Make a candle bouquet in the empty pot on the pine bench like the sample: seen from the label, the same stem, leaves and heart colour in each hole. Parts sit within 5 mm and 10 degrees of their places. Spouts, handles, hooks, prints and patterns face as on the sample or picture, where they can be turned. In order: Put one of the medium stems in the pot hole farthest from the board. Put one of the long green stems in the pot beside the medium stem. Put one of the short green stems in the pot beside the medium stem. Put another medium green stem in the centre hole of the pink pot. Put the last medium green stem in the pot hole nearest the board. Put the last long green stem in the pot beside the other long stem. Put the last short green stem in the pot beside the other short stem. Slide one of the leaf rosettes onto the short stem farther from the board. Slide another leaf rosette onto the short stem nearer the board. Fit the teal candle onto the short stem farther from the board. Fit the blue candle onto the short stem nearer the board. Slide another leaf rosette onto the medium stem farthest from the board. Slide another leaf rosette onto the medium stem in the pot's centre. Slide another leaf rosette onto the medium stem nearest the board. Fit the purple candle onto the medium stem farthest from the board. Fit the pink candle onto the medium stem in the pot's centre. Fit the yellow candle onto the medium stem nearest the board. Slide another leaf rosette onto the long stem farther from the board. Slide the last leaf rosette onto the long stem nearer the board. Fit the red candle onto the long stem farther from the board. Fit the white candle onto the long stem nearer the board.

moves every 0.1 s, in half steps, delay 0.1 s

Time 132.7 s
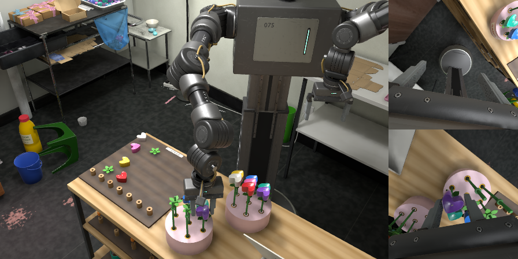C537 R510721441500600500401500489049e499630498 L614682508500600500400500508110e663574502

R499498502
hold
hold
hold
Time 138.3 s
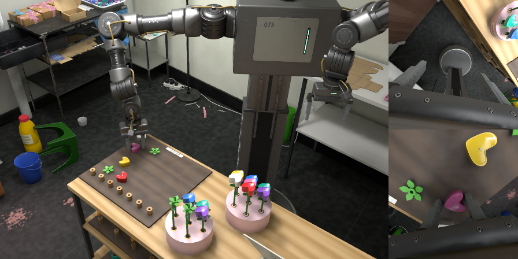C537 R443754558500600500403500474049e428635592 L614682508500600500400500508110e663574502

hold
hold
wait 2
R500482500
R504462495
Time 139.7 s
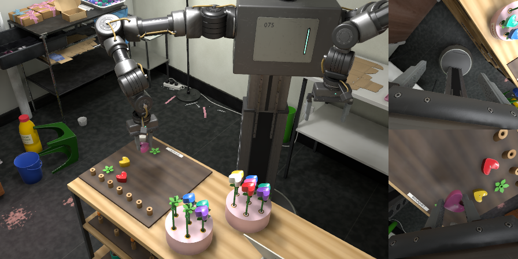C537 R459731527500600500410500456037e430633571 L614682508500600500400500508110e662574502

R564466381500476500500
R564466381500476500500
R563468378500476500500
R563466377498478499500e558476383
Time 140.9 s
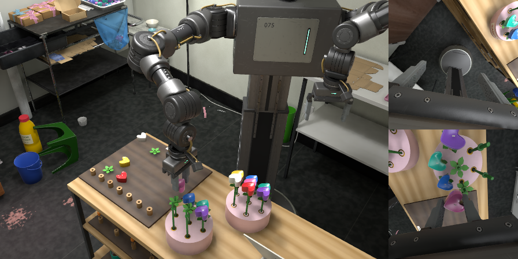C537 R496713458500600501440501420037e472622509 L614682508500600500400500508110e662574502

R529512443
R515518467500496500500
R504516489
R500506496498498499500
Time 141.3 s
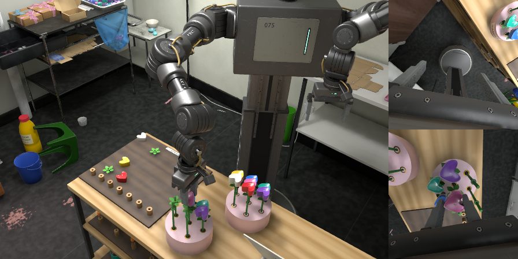C537 R500715449500600501443501418037e483625504 L614682508500600500400500508110e663574502

hold
R499500502
hold
hold
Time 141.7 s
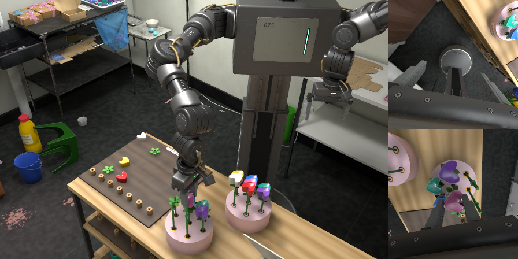C537 R500716449500600500443500418037e482625504 L614682508500600500400500508110e663574502

R502506501502504501500
R502512501502506501500
R502518501500506500500
R500522500
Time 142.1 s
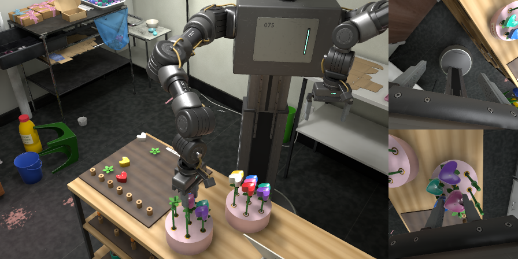C537 R500718449500600501441501419037e483627503 L614682508500600500400500508110e663574502

R499524502
R497524501
R497520501
hold
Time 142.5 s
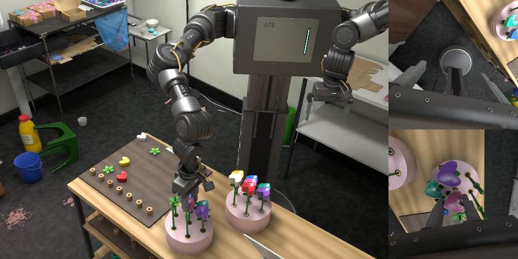C537 R500721449500600500440500420037e483629503 L614682508500600500400500508110e663574502

hold
hold
R500506500502500501509
R500502500502500501512
R500500500
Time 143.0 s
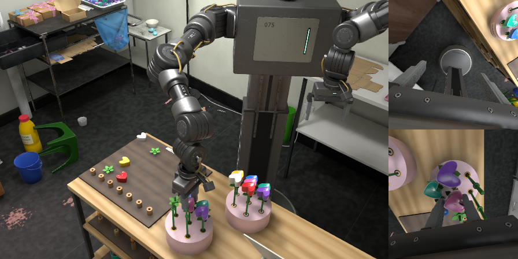C537 R501721449500600500440500420037e483629503 L614682508500600500400500508110e663574502

hold
hold
hold
R499500502
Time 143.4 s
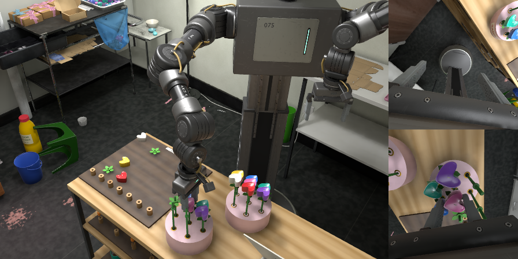C537 R500721449500600500440500420049e483629503 L614682508500600500400500508110e663574502

hold
hold
hold
hold
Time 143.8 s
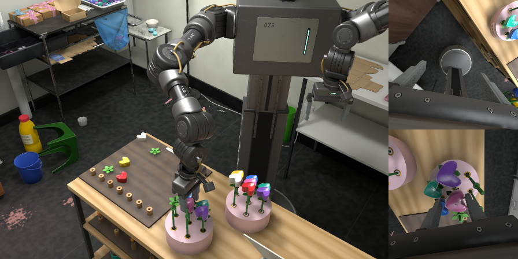C537 R500721449500600500440500420049e483629503 L614682508500600500400500508110e663574502

hold
hold
R499500502
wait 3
R500476500
R497454503
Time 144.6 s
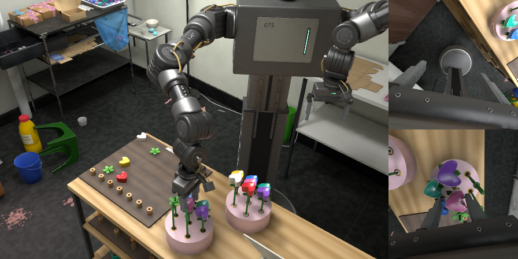C537 R500721450500600501441500420049e483628503 L614682508500600500400500508110e663574502

R482442525498508499500
R461452551500520500500e428460541
R436476582500534500500e406466560
R421502602500542500500e393482576
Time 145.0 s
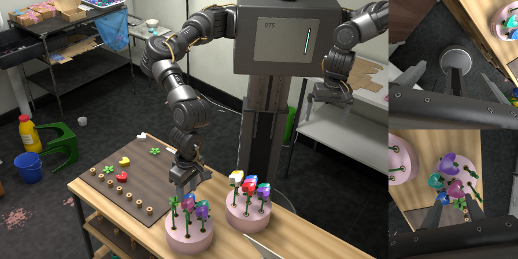C537 R497712454500600500436500423049e475622507 L614682508500600500400500508110e663574502

R415522613500546500500
R416528611501548498500
R418534612501548498500
R418534610500548500500
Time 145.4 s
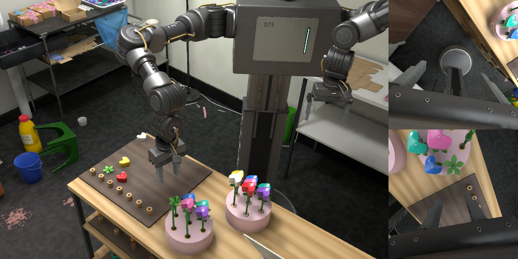C537 R479715477500600500414500449049e450623529 L613682508500600500400500508110e662574501

R418534610502546501500
R416534611502548501500
R415536613500548500500
R416536611500548500500
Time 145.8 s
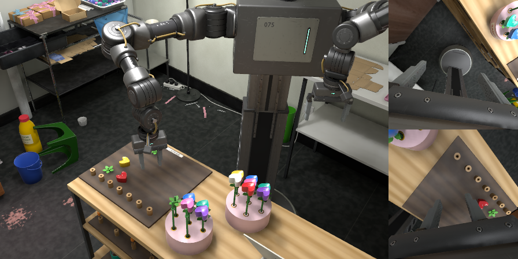C537 R463722498500600500402500479049e436628550 L614682508500600500400500508110e662574501

R418536610500546500500
R421540609502546501500
R422550605502544501500
R429560595500540500500
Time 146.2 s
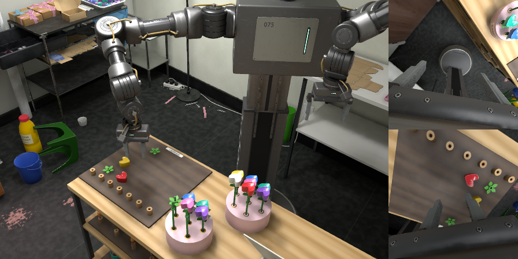C537 R447730520500600500401500511049e429632572 L614682508500600500400500508110e662574501

R442570578500532500500
R459572555500520500500
R478560528500510500500
R490544513
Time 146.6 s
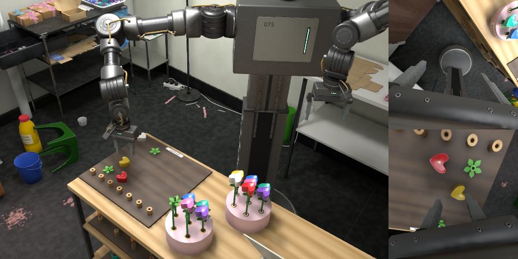C537 R436743534501600501405500530049e428635580 L613682508500600500400500508110e662574502

R497522501499502502500
hold
hold
hold
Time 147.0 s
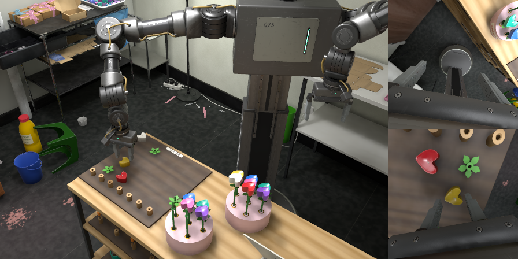C537 R435748535500600500405500532049e429636579 L614682508500600500400500508110e662574501

hold
R503520499
R503540499
R502540501
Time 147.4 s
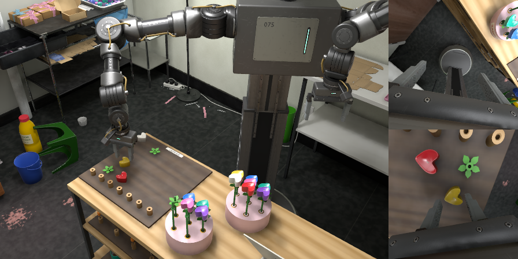C537 R435750535500600500405500532049e429637577 L614682508500600500400500508110e662574502

R502524501
R500510500
hold
hold
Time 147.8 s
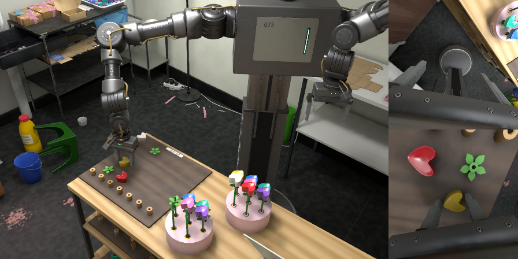C537 R435755535500600500405500532049e429638575 L614682508500600500400500508110e662574501

R502498501500500500483
hold
hold
hold
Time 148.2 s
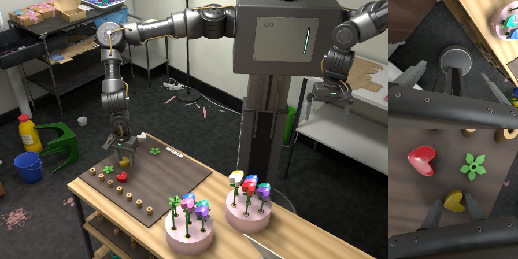C537 R435754535500600500405500532038e429638575 L614682508500600500400500508110e662574501

hold
hold
R501482498500500500494
R501460496500498500500
R510428485498494499500
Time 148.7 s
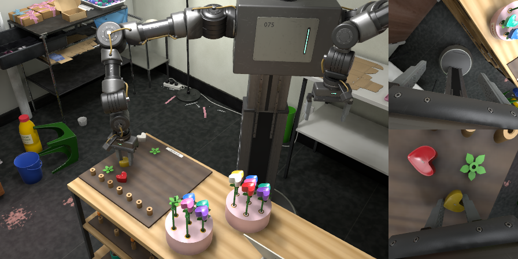C537 R435753534500600500405500531037e429637577 L614682508500600500400500508110e662574501

R522406470500488500500
R542400441500474500500
R555410419502462501500e505476442
R570426398502452501500e515474407
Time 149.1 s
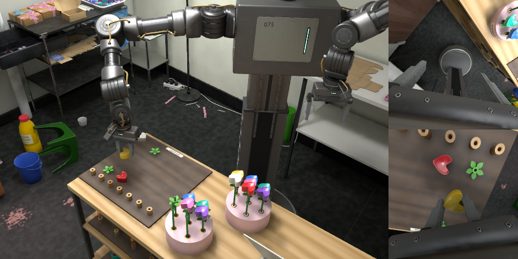C537 R441735527500600499402500520037e429632575 L614682508500600500400500508110e662574502

R573442391502450501500
R576456388501446498500
R579462387501446498500
R579464387500446500500
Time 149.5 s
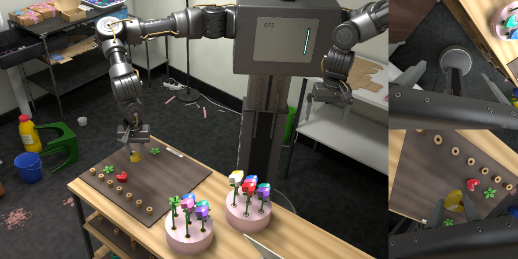C537 R455724506500600500401500485037e435628553 L614682508500600500400500508110e662574502

R579464387500446500500
R579464385498444499500
R581464386500444500500
R579468385500446500500e586472394
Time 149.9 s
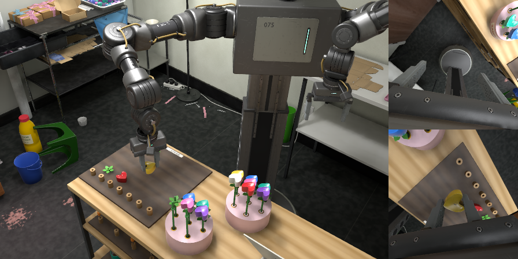C537 R470717484500600500413500450037e448625532 L614682508500600500400500508110e662574502

R579472387500446500500
R569484400498452499500
R558496417498460499500
R539510444497474501500
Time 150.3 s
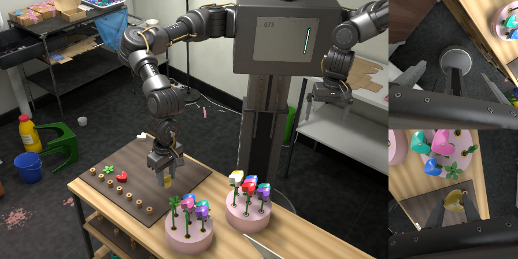C537 R484713465500600500433501426037e462621517 L614682508500600500400500508110e662574501

R521516468497486501500
R507514488
hold
hold
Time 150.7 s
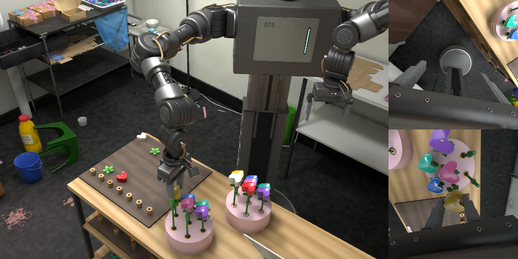C537 R489715457500600499443499418037e470623511 L614682508500600500400500508110e662574501

hold
hold
R500508500502500501500
R500514500
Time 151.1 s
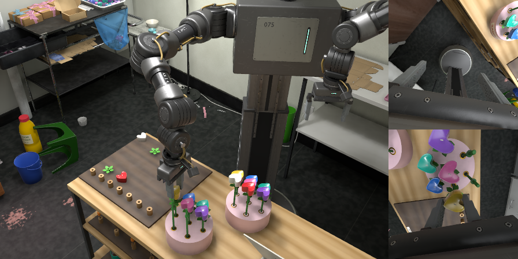C537 R489715457500600499443499418037e470623511 L614682508500600500400500508110e662574501

R499520502
R500522500
R500524500
R500524500
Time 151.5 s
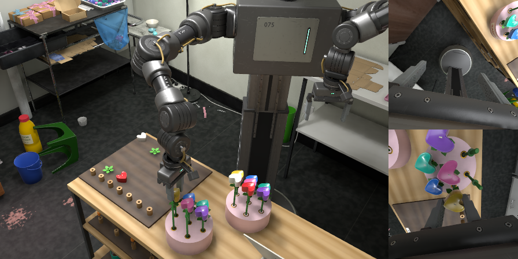C537 R489719457500600500443500418037e471626510 L614682508500600500400500508110e662574501

R499520502
hold
hold
hold
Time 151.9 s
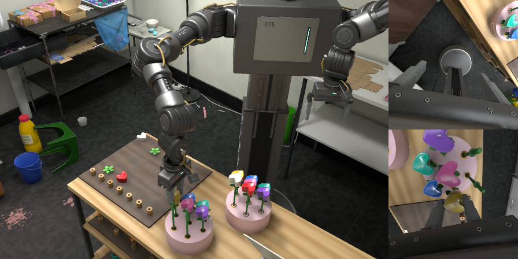C537 R489721457500600499443499418037e471627510 L614682508500600500400500508110e662574501

R500504500501500498509
R500500500503500499512
hold
R500498500500500500500
hold
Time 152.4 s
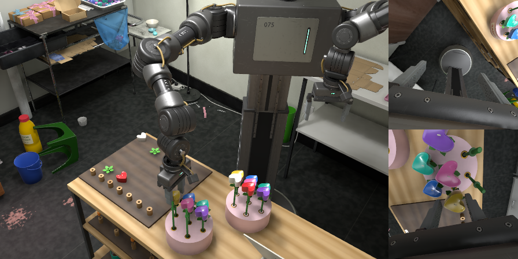C537 R489721457500600501443501418049e471627510 L614682508500600500400500508110e662574502

hold
hold
hold
hold
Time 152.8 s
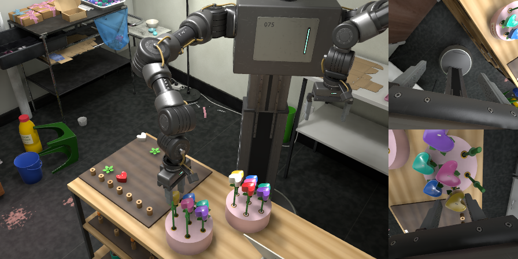C537 R489721457500600500443500418049e471627510 L614682508500600500400500508110e662574502

hold
R502476501
R500454506500502500500
R491444535500506500500
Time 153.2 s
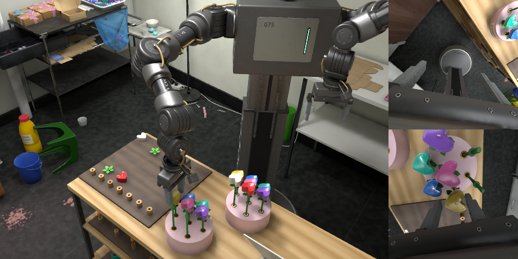C537 R489718457500600500443500418049e470624511 L614682508500600500400500508110e662574501

R481454572500512500500
R468480610500520500500
R462504631500524500500
R458526645503528499500e408514597
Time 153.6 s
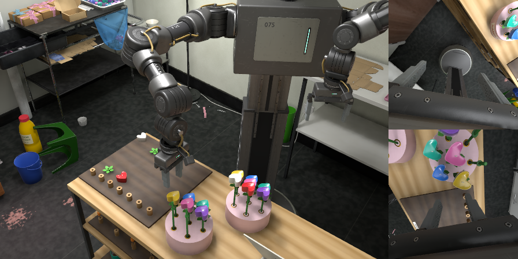C537 R486711469500600499437499422049e459620519 L614682508500600500400500508110e662574501

R463534644503528499500e415518602
R463538644502528501500e425520604
R465540645500528500500
R464536643500528500500
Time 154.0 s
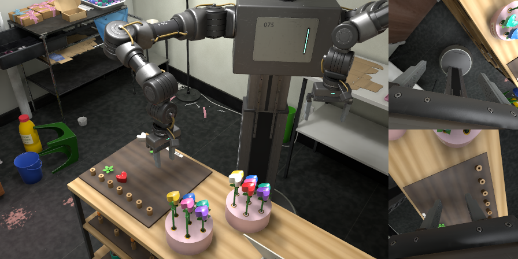C537 R477718500500600500422500437049e439625544 L614682508500600500400500508110e663574502

R461540644503526499500
R461540644503526499500
R462546642500528500500
R465558634500526500500
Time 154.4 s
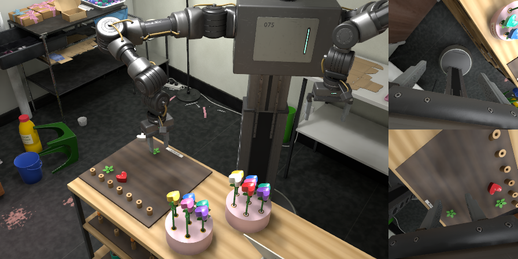C537 R470726528500600500412500453049e430631569 L613682508500600500400500508110e663574502

R468572625500524500500
R475582598500518500500
R482586568502512501500
R489572534
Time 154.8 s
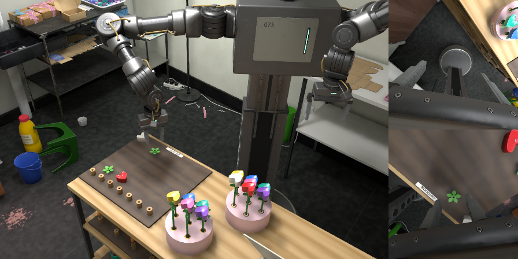C537 R464740550500600500406500466049e428635585 L614682508500600500400500508110e663574502

R495550513500502500500
R499526502
hold
hold
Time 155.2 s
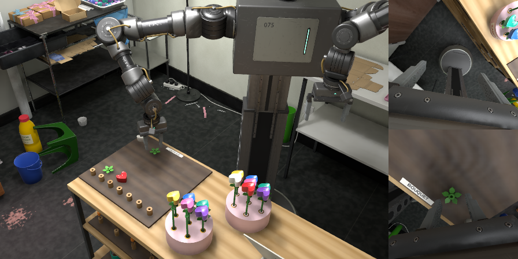C537 R463749553500600500405500468049e428637583 L614682508500600500400500508110e662574502

hold
hold
R501518498
R503534499
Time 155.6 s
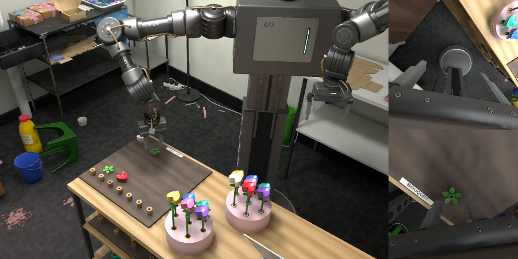C537 R463749553500600500405500468049e428637582 L614682508500600500400500508110e662574502

R502536501
R502522501
R500508500
hold
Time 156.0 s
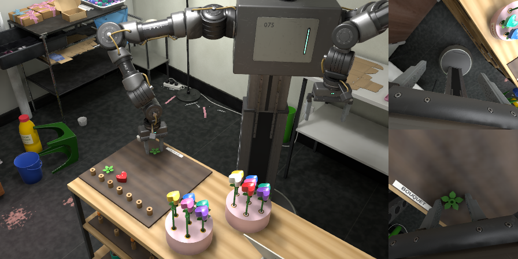C537 R463755553500600500405500468049e429640579 L614682508500600500400500508110e662574502

hold
R500500500500500500490
hold
R500500500
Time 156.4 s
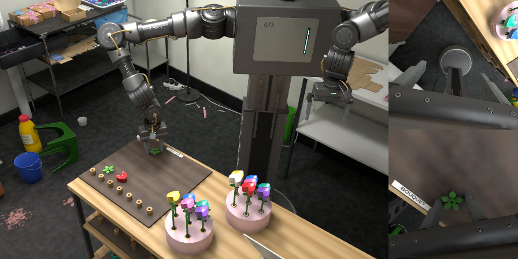C537 R463755553500600500405500468043e429640579 L614682508500600500400500508110e662574502

hold
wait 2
R501482498
R501460496
R507426483500502500500
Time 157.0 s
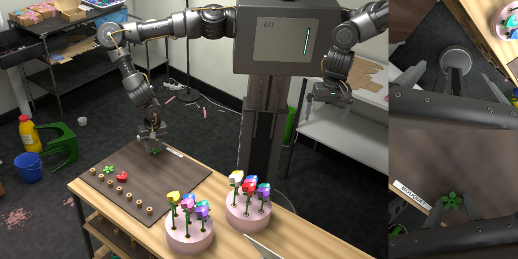C537 R463752553500600500405500468042e429638581 L614682508500600500400500508110e662574502

R511404466500506500500
R519396434500514500500
R527404410500520500500
R534420385500526500500
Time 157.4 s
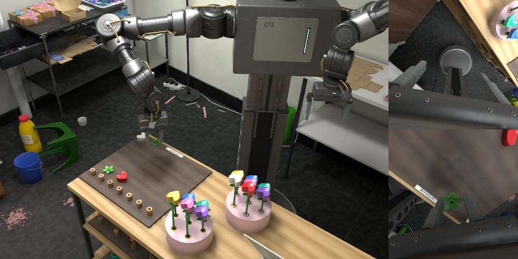C537 R466733542500600499403500475042e428634579 L614682508500600500400500508110e662574502

R536438375502528501500
R539454367502530501500
R540460363500532500500
R541464368500532500500e546472376
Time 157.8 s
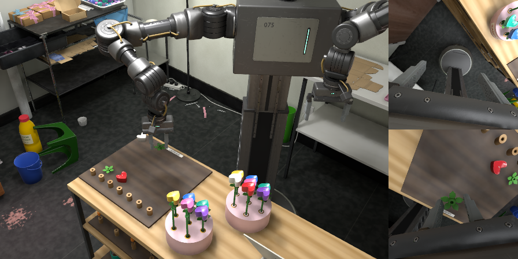C537 R474723517500600500400500495042e434632556 L614682508500600500400500508110e662574502

R542462366500532500500e557462381
R540462365499532502500e567450382
R541464368499532502500e572462393
R539464367500530500500e581456398
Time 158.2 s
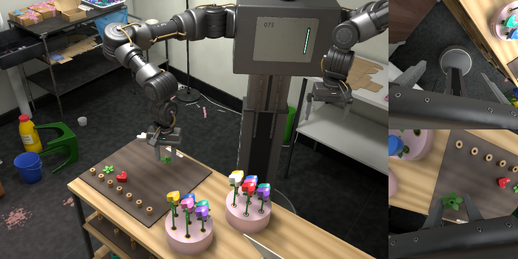C537 R482716491500600500402500517042e446624534 L614682508500600500400500508110e662574502

R539464367500530500500e584464406
R538462365497532501500e591470411
R540466370499532502500e600484415
R538470369500532500500
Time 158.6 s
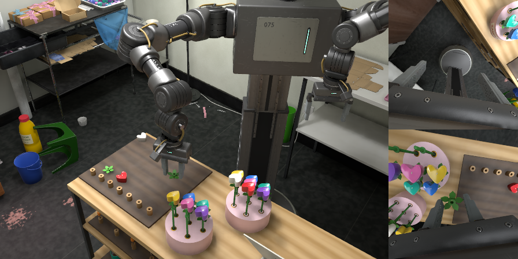C537 R489709465500600500407500538042e464618515 L614682508500600500400500508110e662574502

R538472369500530500500
R535484383497526501500
R530498402499522502500
R519512434499514502500e609524457
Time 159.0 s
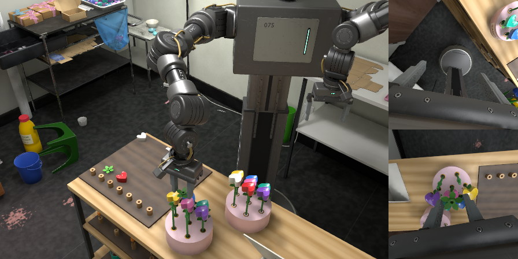C537 R497705441500600501416500554042e491620500 L614682508500600500400500508110e662574502

R511518461497506501500e569522478
R499514487497502501500
hold
R496504500
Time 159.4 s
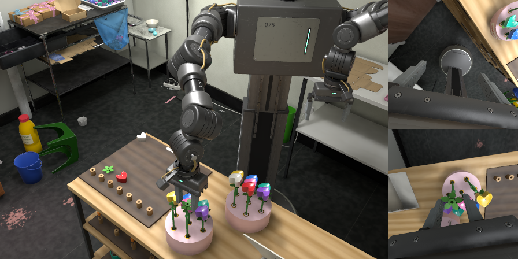C537 R498707436500600500418500557042e500623498 L614682508500600500400500508110e662574501

hold
hold
hold
hold
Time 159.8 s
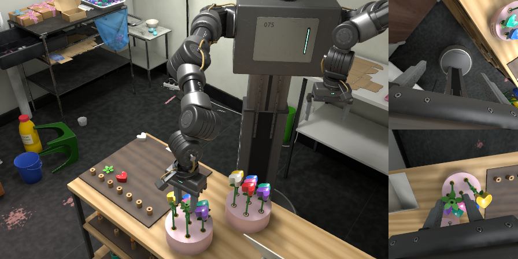C537 R498707436500600500418500557042e500624498 L614682508500600500400500508110e662574502

R499508504
R499516504
R501524503
R502526501
